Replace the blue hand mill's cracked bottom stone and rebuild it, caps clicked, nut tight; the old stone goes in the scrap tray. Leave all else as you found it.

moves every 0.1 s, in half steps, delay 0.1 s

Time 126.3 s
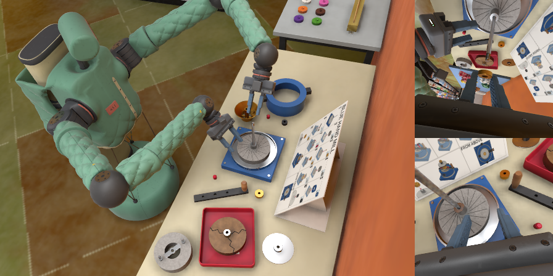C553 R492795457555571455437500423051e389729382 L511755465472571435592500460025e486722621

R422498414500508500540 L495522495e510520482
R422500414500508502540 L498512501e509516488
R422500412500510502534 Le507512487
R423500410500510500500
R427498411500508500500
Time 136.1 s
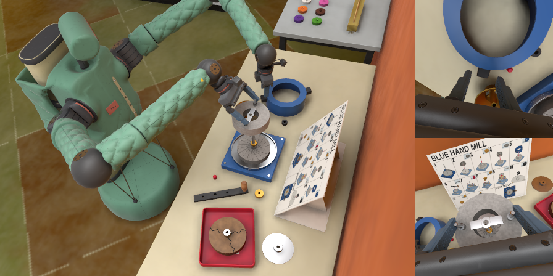C553 R512746462564571471459500409108e385708390 L530799534500600500512500401048e479732650

R496538499e520524501
R494534499e517524498
R494520501e516518500
R496506501e514514501
Re510510502
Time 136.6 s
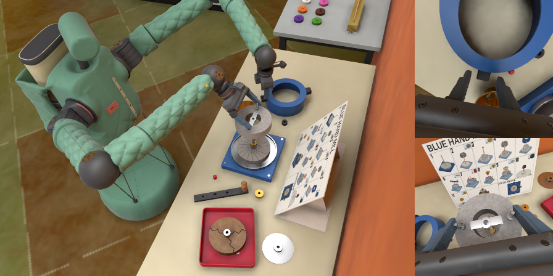C553 R513755464564571472460500408108e388711390 L530801534500600500512500401048e480733651

hold
hold
hold
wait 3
R494490499 L496496499
R493490496 L495496497
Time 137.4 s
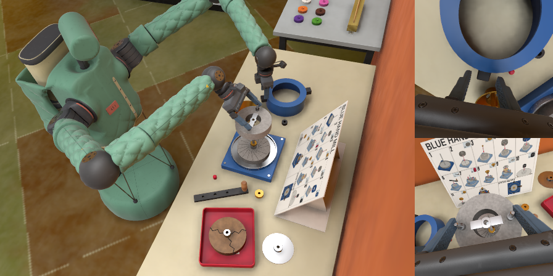C553 R513756464564571472460500408108e388711390 L530801534500600500512500401048e480733651

hold
hold
R494492501
hold
R496494501499500498500
